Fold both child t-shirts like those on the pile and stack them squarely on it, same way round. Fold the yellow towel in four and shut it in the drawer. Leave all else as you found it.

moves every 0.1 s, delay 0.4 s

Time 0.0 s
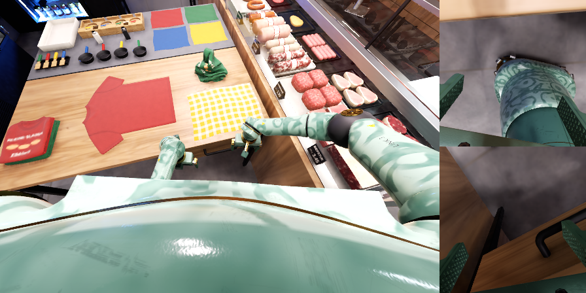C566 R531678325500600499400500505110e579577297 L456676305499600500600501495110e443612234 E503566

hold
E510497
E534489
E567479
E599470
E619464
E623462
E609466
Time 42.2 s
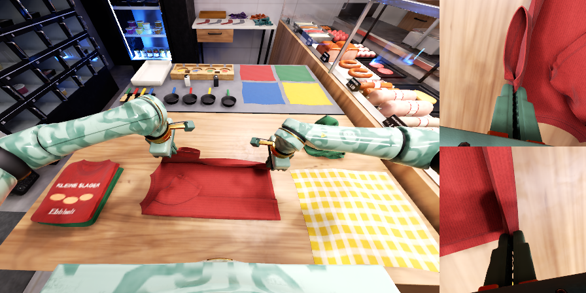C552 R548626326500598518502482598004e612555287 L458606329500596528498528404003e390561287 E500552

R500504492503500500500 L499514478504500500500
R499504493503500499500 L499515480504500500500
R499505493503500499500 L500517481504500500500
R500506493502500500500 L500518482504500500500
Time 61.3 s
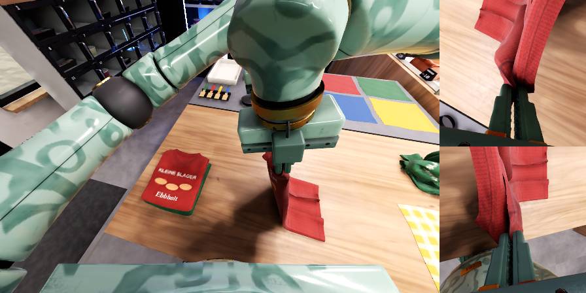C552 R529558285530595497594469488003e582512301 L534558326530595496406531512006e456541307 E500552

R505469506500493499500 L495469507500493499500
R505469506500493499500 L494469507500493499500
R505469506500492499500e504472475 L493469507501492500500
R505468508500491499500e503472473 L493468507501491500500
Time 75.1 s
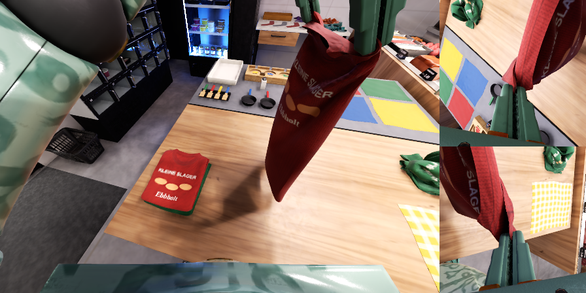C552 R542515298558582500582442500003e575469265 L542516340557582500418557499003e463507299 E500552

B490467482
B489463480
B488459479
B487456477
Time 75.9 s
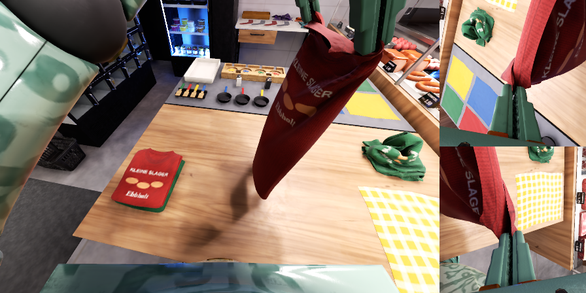C552 R542515298558581500581442500003e575469265 L542516340557582500418557499003e463507299 E500552

B487459478
B489462480
B490467482
B492473485
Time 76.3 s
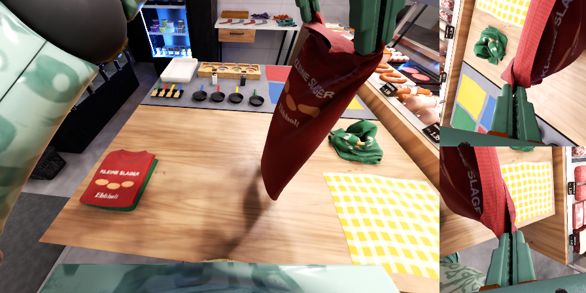C552 R542515298558582500582442500003e575469265 L542516340557582500418557499003e463507299 E500552

B494478489
B495484492
B497491495
hold
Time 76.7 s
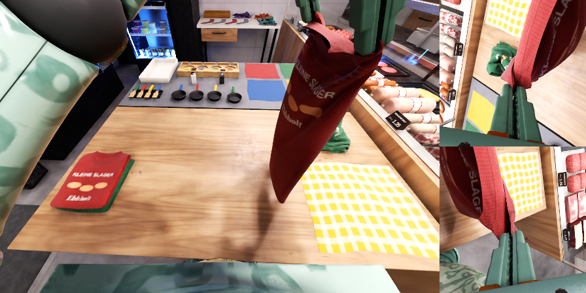C552 R542515298558582500582442500003e574469265 L542516340557582500418557499003e462507299 E500552

hold
hold
hold
hold
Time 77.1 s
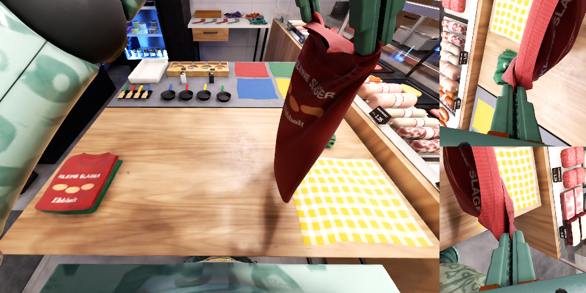C552 R542515298558582500582442500003e574469266 L542516340557582500418557499003e462507299 E500552

hold
hold
hold
hold
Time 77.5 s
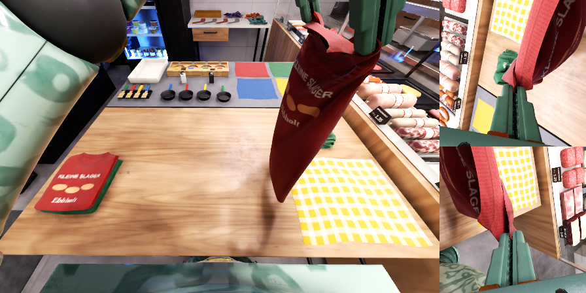C552 R542515298558582500582442500003e575469265 L542516340557582500418557499003e463507299 E500552

hold
hold
hold
hold
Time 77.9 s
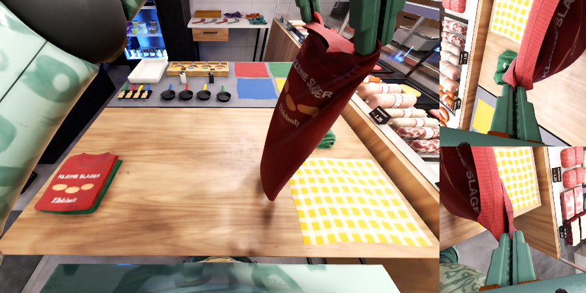C552 R542515298558582500582442500003e575469265 L542516340557582500418557499003e463507299 E500552

hold
hold
hold
hold
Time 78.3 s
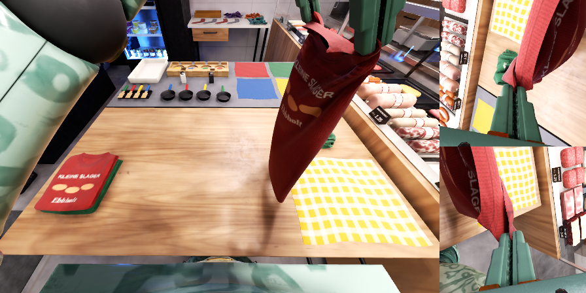C552 R542515298558582500582442500003e575469265 L542516340557582500418557499003e463507299 E500552

hold
hold
hold
hold
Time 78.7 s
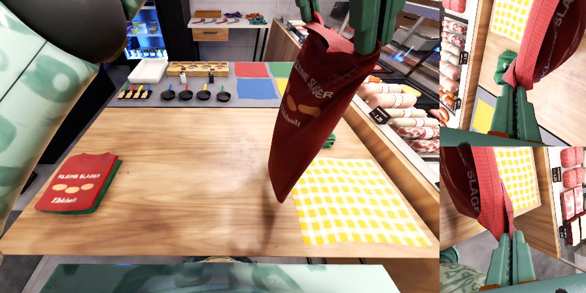C552 R542515298558582500582442500003e575469265 L542516340557582500418557499003e463507299 E500552

hold
hold
hold
hold
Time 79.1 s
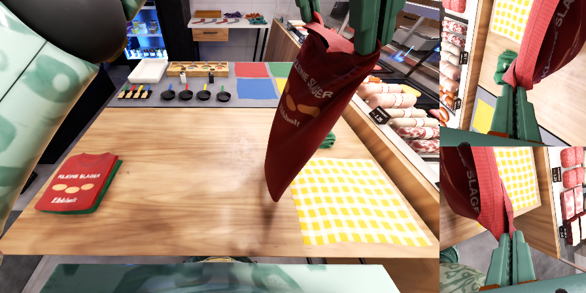C552 R542515298558582500582442500003e575469265 L542516340557582500418557499003e463507299 E500552

hold
hold
hold
hold
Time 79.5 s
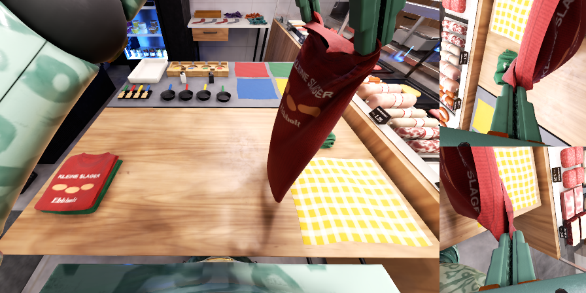C552 R542515298558582500582442500003e575469265 L542516340557582500418557499003e463507299 E500552

hold
hold
hold
hold
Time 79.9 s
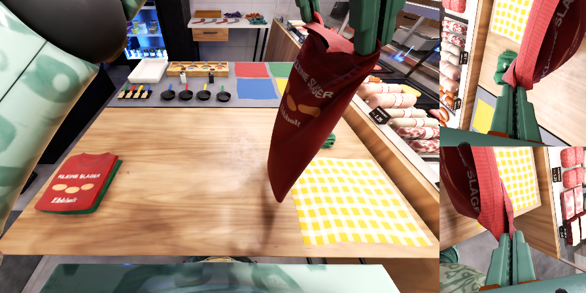C552 R542515298558582500582442500003e575469265 L542516340557582500418557499003e463507299 E500552

R497505500 L497504499
R492511500500501501500 L493510499500501500500
R487518501500501502500 L487517500500501501500
R483524501500500503500e497513522 L483523500500501502500
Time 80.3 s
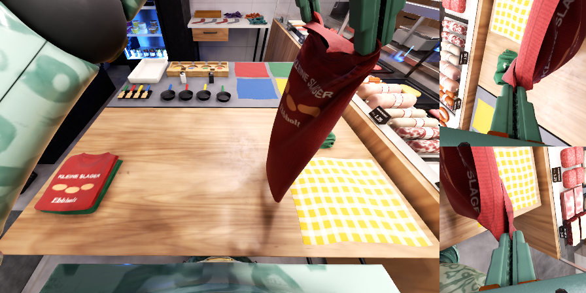C552 R542515298558582500582442500003e575469265 L542516340557582500418557499003e463507299 E500552

R481526500500500503500 L481525499500501503500
R480524499500500503500 L480525499500500503500
R479523499500500504500 L479524499500500503500
R477523499500500504500e488514519 L478523499500501504500
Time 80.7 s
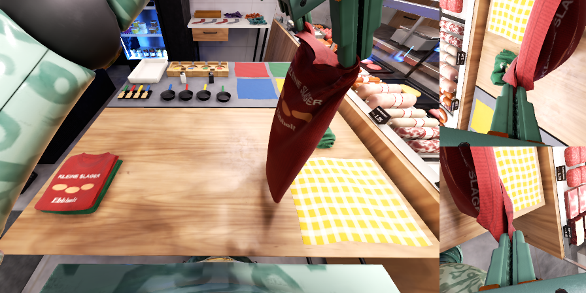C552 R539520298557582500582443499003e575472271 L539520340557582500418557500003e457511302 E500552

R477522499499500504500e486513516 L477522499499501504500
R476521499500500504500 L476521498499500504500
R476521499500500504500 L476521499500500504500
R477521499500500504500 L476522500500500504500
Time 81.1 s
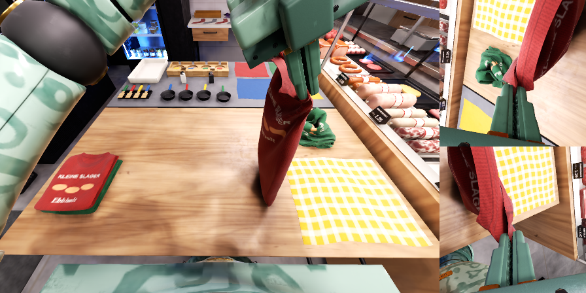C552 R530531299553585500585447500003e571479282 L530531340553585500415553500003e446519306 E500552

R477521500500501504500 L476521499500500504500
R476521500500500504500 L476521499500501504500
R476521499500500504500 L476521499500501504500
R476521499500500504500 L476521499500500504500
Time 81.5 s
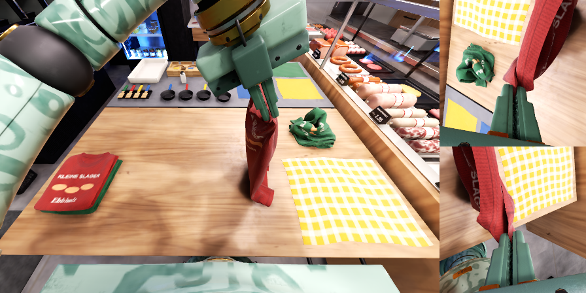C552 R519541298548588500588452500003e564486289 L520541340548588500412548500003e436525308 E500552

R476521500500500505500 L476521499500500504500
R476521500500500505500 L476521500500500504500
R476521499500500504500 L476521500500500504500e482506496
R476521499500500504500 L476521499500500504500
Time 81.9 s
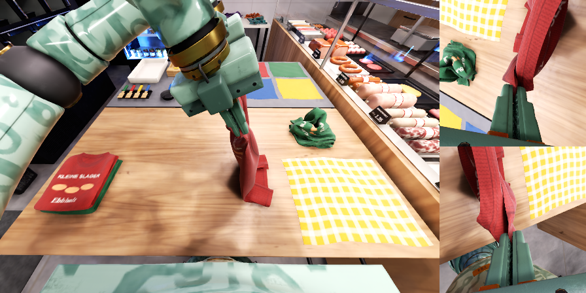C552 R509551298543590500590457500003e557494295 L509551340543590500410543501003e427530308 E500552

R476520500501500504500 L476520498500500504500
R476521499501500504500 L476520499500500504500
R476521499500500504500 L476521500500501504500
R476521500500500505500 L476522499499501504500
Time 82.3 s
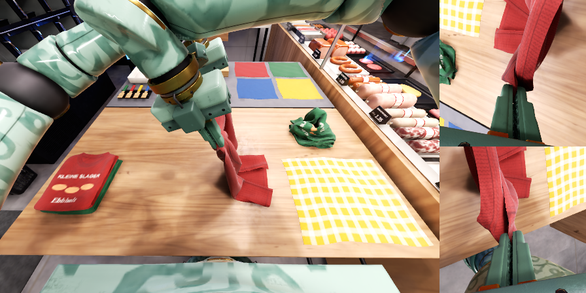C552 R498561298538593499593462500003e549502300 L498561340538593500407538500003e418535306 E500552

R476521500500500505500 L476521499500500504500
R477520499500500504500 L477520499500500504500
R481516499500500503500 L481516499500500504500
R487511500 L487511500
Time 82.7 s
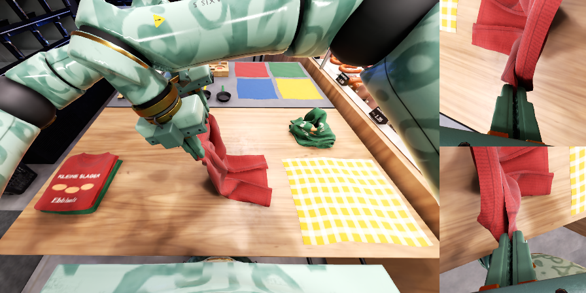C552 R487570298533594500594467500003e541510301 L487570340533594500406533501003e410540303 E500552

R494506500501500502500 L494505500
L498501499
hold
hold
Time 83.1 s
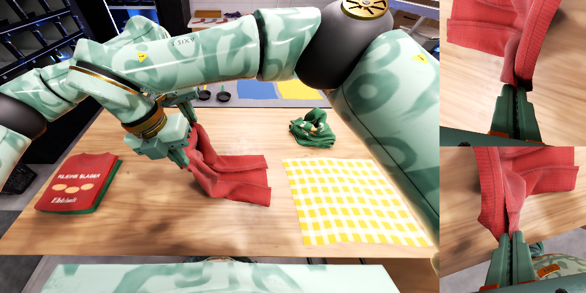C552 R477579298528596499596472500003e534517302 L478579340527596500404527500003e404544300 E500552

hold
hold
L501499500
L502499500
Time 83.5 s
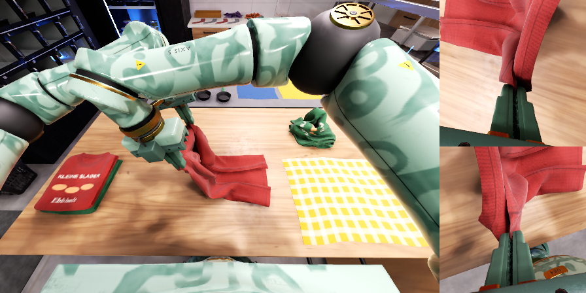C552 R475581298526597500597474500003e533519302 L476581340527596500404527500003e403544300 E500552

hold
hold
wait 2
L501500499
R502499499 L502500499
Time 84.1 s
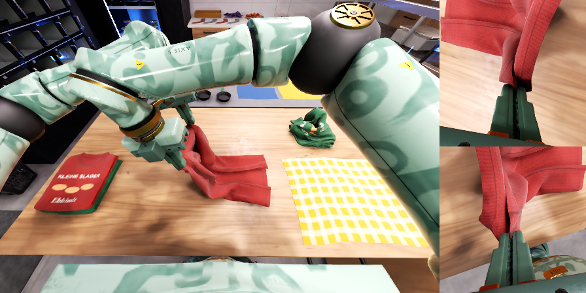C552 R476580298526597500597474500003e533519302 L476580340527596500404527500003e403544300 E500552

R503499499 L503500499 B500502500
R504499499 L504499500 B500504500
R504500499 L503499500 B500505499
R505500500 L504499499 B500506499
R507499500 L507500499 B500507500
R508499499 L508500499 B500507500
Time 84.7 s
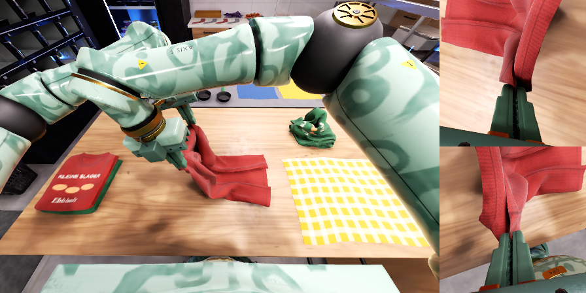C552 R476580298526597500597474500003e534519302 L477581340527596500404527500003e404545300 E500552

R508500499e507503503 L509499499 B500508500
R510500499e509505504 L510499500 B500510500
R510499498e511500503 L510500499 B501511500
R511499499e511500503 L511500499 B501511500
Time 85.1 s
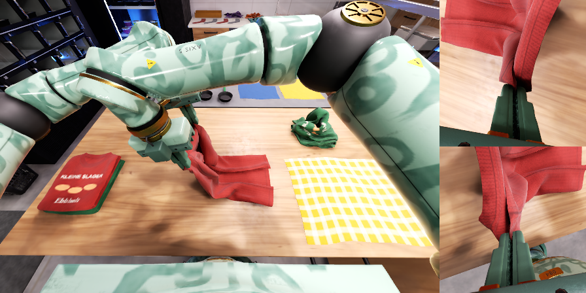C552 R479580298526597500597474500003e537518303 L480581340527596500404527500003e406544301 E500552

R512499500e511501503 L512499500 B500512500
R513500499e511498502 L514499499 B500513499
R513500498e511499502 L513498498 B500513499
R514499499 L513499499 B500514500
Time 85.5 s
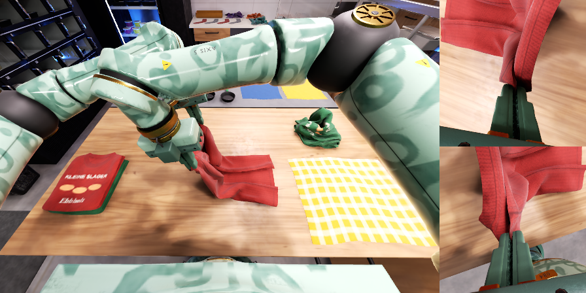C552 R483580298526597500597474500003e541519304 L484581340527596500404527500003e409544302 E500552

R515499499 L515500500 B501515500
R515500499 L515500500 B501515499
R515500499 L515499499 B500515499
R516499499 L516499498 B500516500
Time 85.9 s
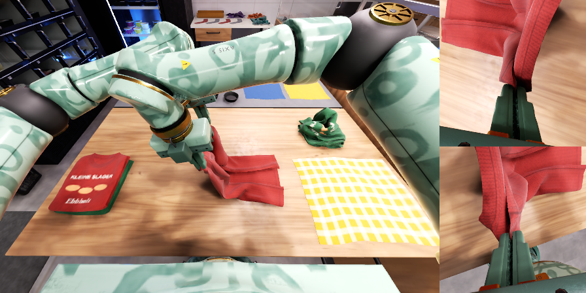C552 R489581298526597500597474500003e547519306 L490581340527596500404527500003e414544304 E500552

R516499499 L516499499 B501517500
R516500499 L516500500 B501517500
R517500499 L517500500 B500516500
R517499499 L517499498 B500516499
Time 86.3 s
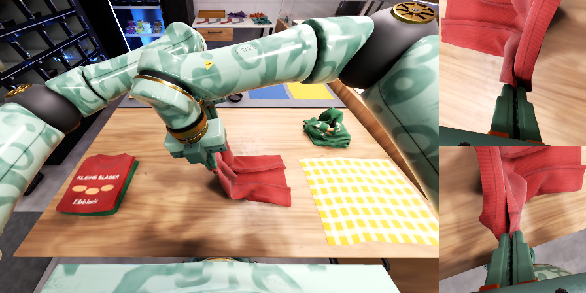C552 R496581298526597500597474500003e553519306 L497581339527596500404527500003e419544306 E500552

R517499498 L517499498 B500517499
R516499499 L516500499 B501517500
R516500499 L515500500 B501517500
R516500499 L516499500 B500516499
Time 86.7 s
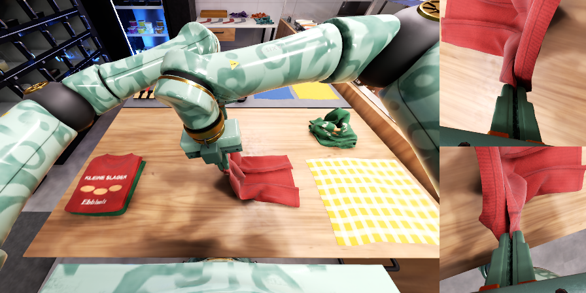C552 R504581298526597500597474500003e561519306 L504581339527596500404527500003e426543307 E500552

R516499499 L516499499 B500516499
R516499498 L516499498 B500515500
R514499499 L515499499 B501515500
R514499500 L514499500 B501515500
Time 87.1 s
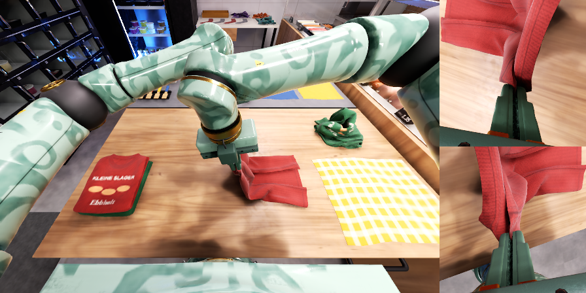C552 R511581298526597500597474500003e568518306 L511581339527596499404527500003e433543308 E500552

R514500499 L514499500 B500514499
R513500499 L513499499 B500513499
R513499498 L513499498 B500513500
R512499499 L512500499 B500512500
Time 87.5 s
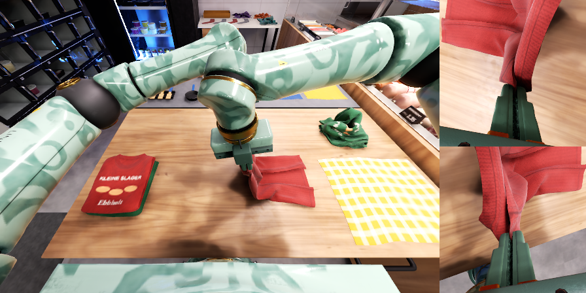C552 R518580297526597500597474500003e575518305 L518581339527596500404527500003e439542309 E500552

R510500499 L510500500 B501511500
R511500499 L511499499 B501511500
R510499500 L510499499 B500510500
R508499499 L508499499 B500508500
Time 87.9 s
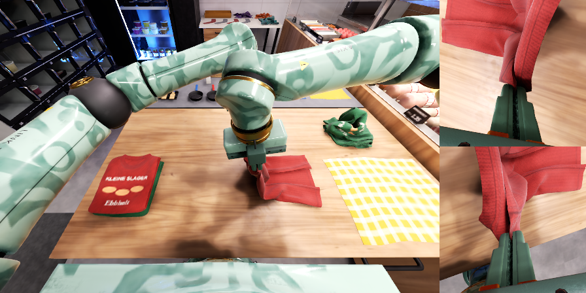C552 R523581297526597500597474500003e581518304 L524581339527596500404527500003e445542309 E500552

R507499498 L507499499 B500507500
R507500499 L507500500 B500507499
R505500500 L505500500 B500506499
R504499500 L504499499 B500504500
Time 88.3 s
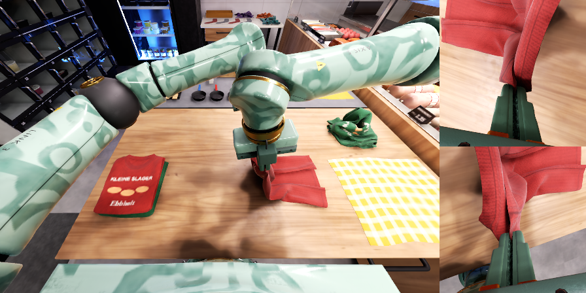C552 R528580297526597500597474500003e586518302 L529581339527596499404527500003e449542308 E500552

R503499499 L503499499 B500503500
R503500499 L503499500 B500502500
hold
hold
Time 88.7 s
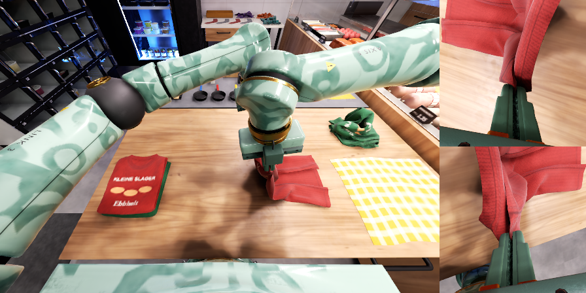C552 R531581297526597500597474500003e588518301 L531581339527596499404527500003e452541308 E500552

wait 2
R499500499 L499500499
R495504499 L494504499500500501500
R490510499500500501500 L488510499
R483516500500499502500 L481516499500499502500
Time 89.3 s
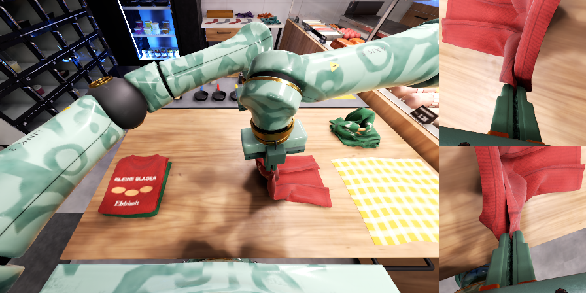C552 R531581297526597500597474500003e589517301 L532581339527596500404527500003e453541308 E500552

R478520500500499503500 L476521499500499503500
R476522499500500503500 L474523499500500503500
R475522499500500503500 L475522499500500503500
R475522499500500503500 L475522499500500503500
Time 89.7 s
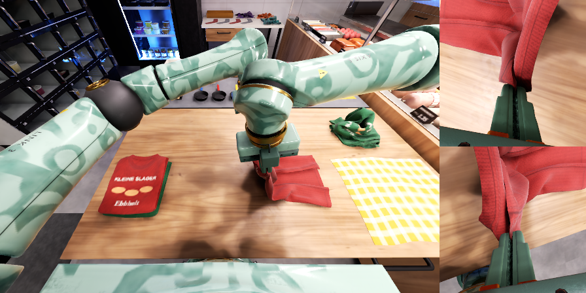C552 R528584297525597500597475500003e587519302 L528584339526597500403526500003e450543308 E500552

R475522499500500503500 L475522499500500503500
R475523499500500503500 L475523499500500503500
R475523500501500504500 L475523499500500503500
R475523500501500504500 L475523499500500503500
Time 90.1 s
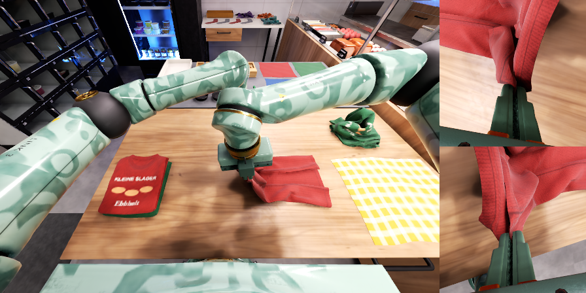C552 R518594297522598500598478501003e578527306 L517594338521598500402521499003e441548308 E500552

R475522499500500504500 L475523499500501504500
R475522499500500504500 L475522499500501504500
R475522499500500504500 L475522499500500504500
R475522500500500504500 L475522499500500504500
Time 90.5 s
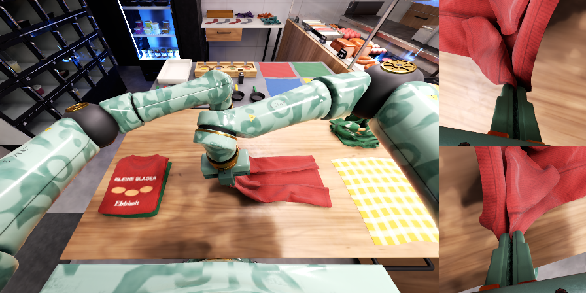C552 R506604297517599500599483501003e568535308 L506604338517598500402517499003e432554307 E500552

R475523500500500504500 L475523499500500504500
R475523499501500505500 L475523499500500504500
R475523499501500505500 L475523499500500504500
R475522500500500505500 L475522499500500505500
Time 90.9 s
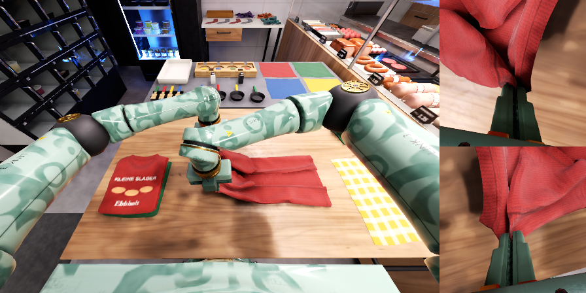C552 R495615297512599500599488501003e559544309 L495615338512599500401512500003e425559305 E500552

R476521499500500505500 L475522500500500505500
R480517499501500505500 L480518500500500504500
R486512500 L486512499501500503500
R493507500500500502500 L493506499
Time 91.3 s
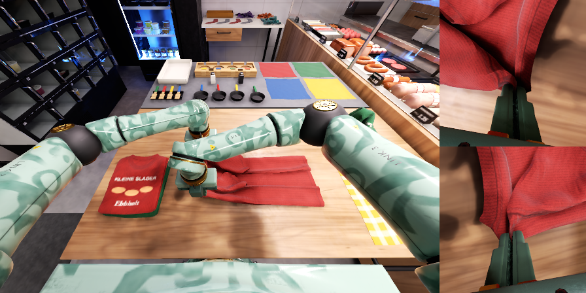C552 R484625297506600500600494501003e551553307 L484625338506600500400506500003e419564302 E500552

L498501500500500501500
hold
hold
hold
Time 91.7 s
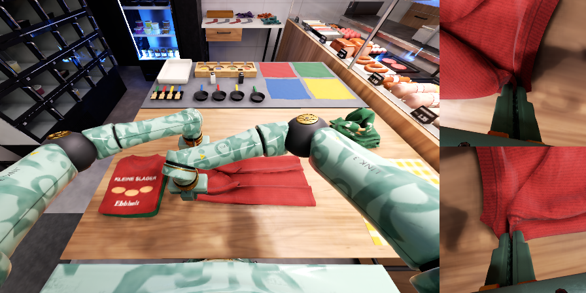C552 R476632297501600500600499501003e546559305 L476632338500600500400500500003e415567299 E500552

hold
R500499500
L499500499
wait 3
R499499500500500500517 L499499500500500500517
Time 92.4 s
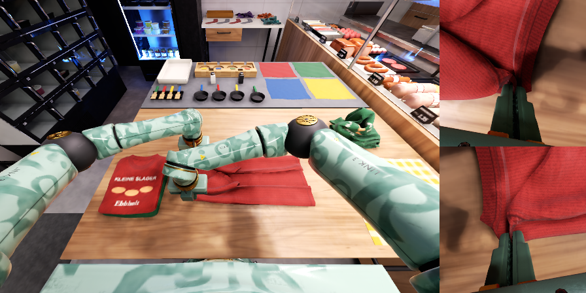C552 R476632297500600500600500501003e546560304 L476632338500600500400500500003e415567299 E500552

R497499500500500500532 L498498500500500500532
R496498499 L496497500
R496496499 L496496500
R497493500500499500500 L497494499500499500500
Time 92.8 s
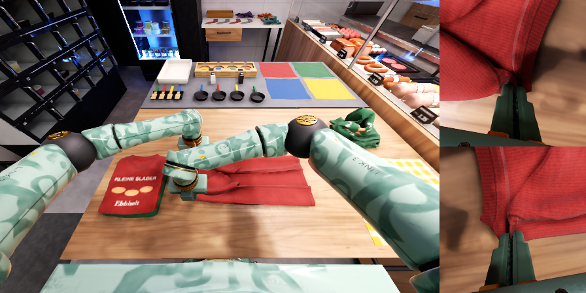C552 R476632297500600500600500501004e546560304 L475633338500600500400500500003e415567299 E500552

R499489499500498500500 L497490499500497500500
R502478499500494500500 L497480500500493500500
R505468500500489500500 L497471500500489500500
R509470500500486500500 L498473499500487500500
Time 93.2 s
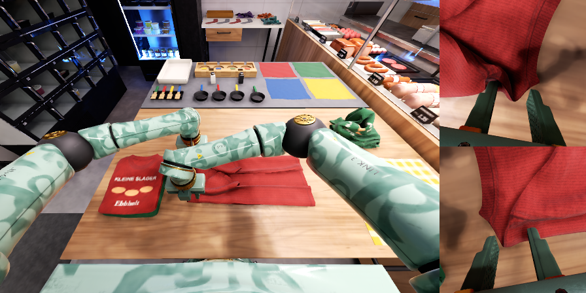C552 R474631297500600500600500501035e544559304 L474631338500600500400500499035e414567299 E500552

R513478499500485500500 L499480500499486500500
R522484499500485500500 L501485500499485501500
R530487499500485500500 L502488500500485501500
R536488500500487500500 L503490499500486500500
